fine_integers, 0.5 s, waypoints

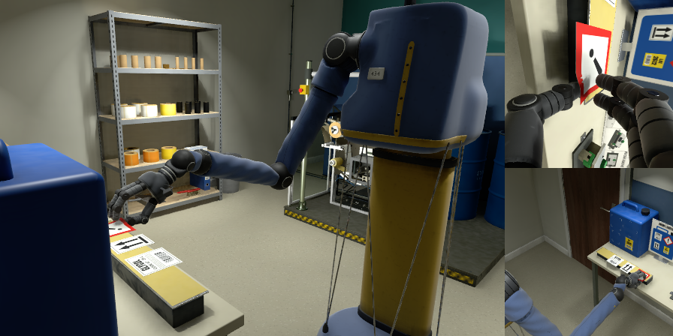R 948 -423 63, 85 -4 -53, 53 -3 85, 16, tips 0 -20 176, 15 19 178, -15 18 178. Base. Camera 1397 572 482, -69 -68 -25, -71 71 1
94771,-42295,6259,16463,15623,8681,1556,0,-1971,17568,1517,1866,17756,-1517,1805,17783,0,0,0

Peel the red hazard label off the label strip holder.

95247,-42328,6782,18134,17254,6870,583,0,-1396,17562,1517,1295,17761,-1517,1089,17779,-11,-2,-7
